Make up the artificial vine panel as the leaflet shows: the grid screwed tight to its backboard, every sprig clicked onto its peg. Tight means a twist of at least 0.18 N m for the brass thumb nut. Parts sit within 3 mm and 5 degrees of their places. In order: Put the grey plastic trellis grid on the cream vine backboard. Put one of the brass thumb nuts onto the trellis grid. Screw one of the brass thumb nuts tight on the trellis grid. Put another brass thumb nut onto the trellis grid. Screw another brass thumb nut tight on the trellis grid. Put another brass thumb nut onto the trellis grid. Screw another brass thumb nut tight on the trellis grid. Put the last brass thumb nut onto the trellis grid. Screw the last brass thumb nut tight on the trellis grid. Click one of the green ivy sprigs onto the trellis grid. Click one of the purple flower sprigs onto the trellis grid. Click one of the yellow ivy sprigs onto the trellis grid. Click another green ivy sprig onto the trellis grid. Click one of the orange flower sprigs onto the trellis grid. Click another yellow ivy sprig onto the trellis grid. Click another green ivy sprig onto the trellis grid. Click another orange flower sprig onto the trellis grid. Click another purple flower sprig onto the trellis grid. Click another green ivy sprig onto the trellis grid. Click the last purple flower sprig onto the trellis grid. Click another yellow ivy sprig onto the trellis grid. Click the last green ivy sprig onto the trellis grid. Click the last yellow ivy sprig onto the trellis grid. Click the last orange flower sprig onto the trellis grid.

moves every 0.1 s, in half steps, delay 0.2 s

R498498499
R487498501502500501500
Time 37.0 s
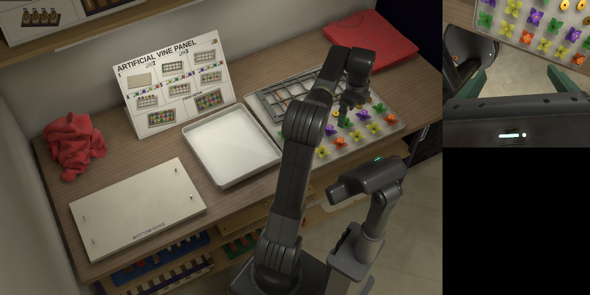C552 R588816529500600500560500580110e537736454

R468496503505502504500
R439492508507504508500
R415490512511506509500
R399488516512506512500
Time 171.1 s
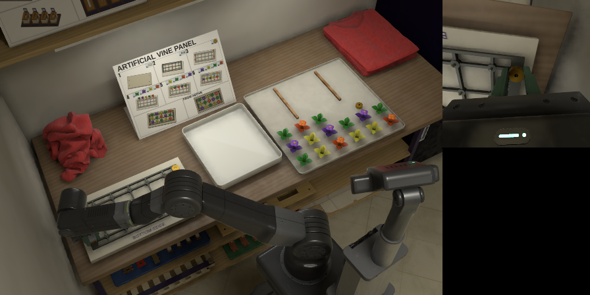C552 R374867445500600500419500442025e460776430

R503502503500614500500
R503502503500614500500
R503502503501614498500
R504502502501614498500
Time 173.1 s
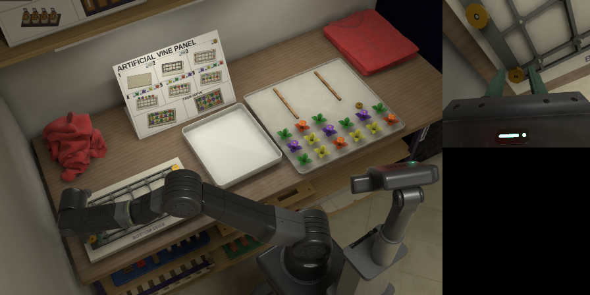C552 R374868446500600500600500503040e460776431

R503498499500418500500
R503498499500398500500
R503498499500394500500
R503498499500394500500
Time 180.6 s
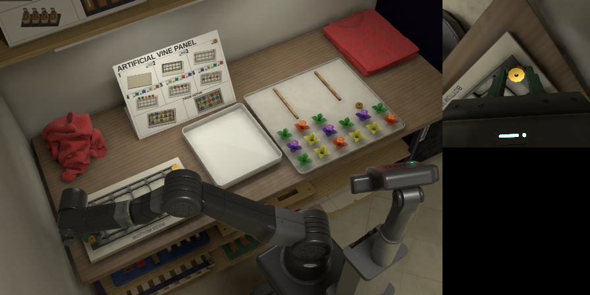C552 R374868446500600500400500506035e459776431

R503498499500402500500
R502498501499438502500
R503498499499476502500
hold
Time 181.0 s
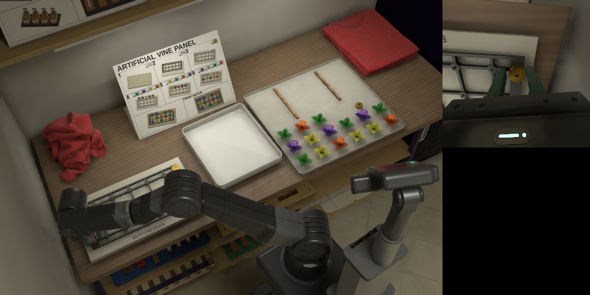C552 R374867446501600500424501435035e459776431

R503498499500500500484
hold
hold
hold
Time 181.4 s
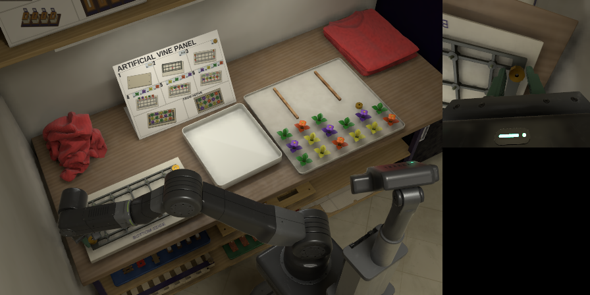C552 R374867446500600500432500427035e460775431

hold
hold
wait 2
R504498502502544501500
R504498502502588501500
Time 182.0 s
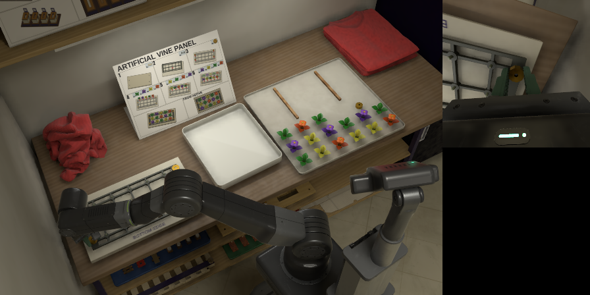C552 R374867445500600500431500427025e460775431

R502498501500606500500
R502498501500608500500
R502498501500608500500
R502498501500606500500
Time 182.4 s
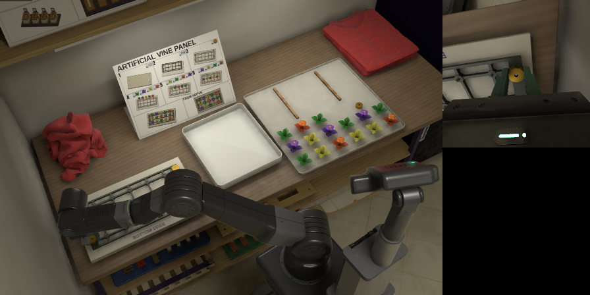C552 R374868445500600500405500470025e460775431

R502498501500606500500
R502498501500606500500
R502498501500606500500
R502498501500606500500
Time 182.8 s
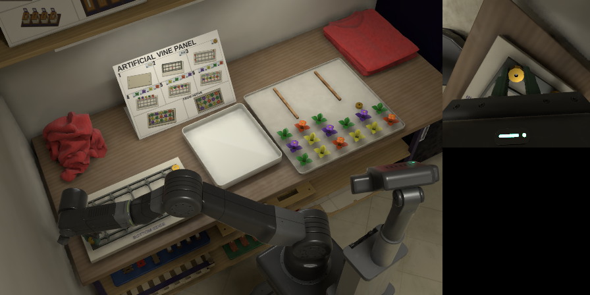C552 R374868445500600500411500546025e460775431

R502498501500606500500
R502496501500606500500
R502496501500606500500
R502496501500606500500
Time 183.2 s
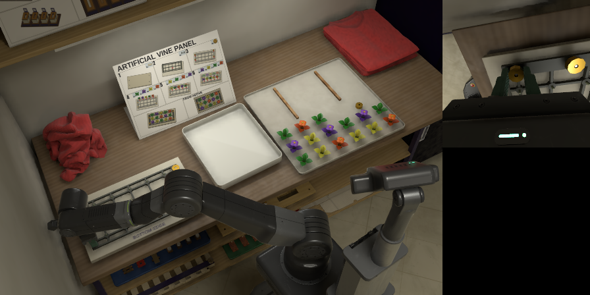C552 R374868445500600500470500595025e460775431

R502496501500606500500
R502496501500606500500
R502496501500606500500
R502496501500606500500
